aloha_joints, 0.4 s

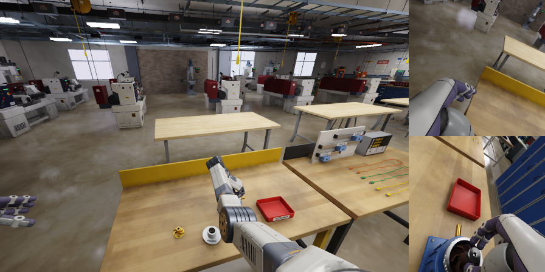R joints 52 15 24 41 -47 -101 99, 565 -555 1014, 0 0 -100, -66 -75 0, 29, tips 15 25 124, 24 69 125, 7 68 125, -10 40 66, -21 39 59. L joints 43 18 -3 107 48 -92 60, 612 144 1314, 9 -81 -58, -97 -20 14, 96, tips 15 12 123, 21 -106 124, 4 -106 125, -13 -107 122, -28 -104 102. Torso joints 897. Base. Camera 125 -53 1644, 75 -53 -40, -57 -82 0
[0.744, 0.306, -0.056, 1.862, 0.843, -1.614, 1.051, 1.00, 0.015, 0.012, 0.123, 0.021, -0.106, 0.124, 0.004, -0.106, 0.125, -0.013, -0.107, 0.122, -0.028, -0.104, 0.102, 0.903, 0.268, 0.423, 0.711, -0.812, -1.766, 1.730, 0.30, 0.015, 0.025, 0.124, 0.024, 0.069, 0.125, 0.007, 0.068, 0.125, -0.010, 0.040, 0.066, -0.021, 0.039, 0.059, 0.897, 0.000, 0.000, 0.000]

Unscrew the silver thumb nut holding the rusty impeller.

[0.744, 0.306, -0.056, 1.862, 0.843, -1.614, 1.051, 1.00, 0.015, 0.012, 0.123, 0.021, -0.106, 0.124, 0.004, -0.106, 0.125, -0.013, -0.107, 0.122, -0.028, -0.104, 0.102, 0.899, 0.267, 0.420, 0.719, -0.810, -1.762, 1.718, 0.20, 0.015, 0.030, 0.124, 0.024, 0.065, 0.125, 0.007, 0.064, 0.125, -0.010, 0.041, 0.065, -0.021, 0.039, 0.059, 0.897, 0.000, 0.000, 0.000]
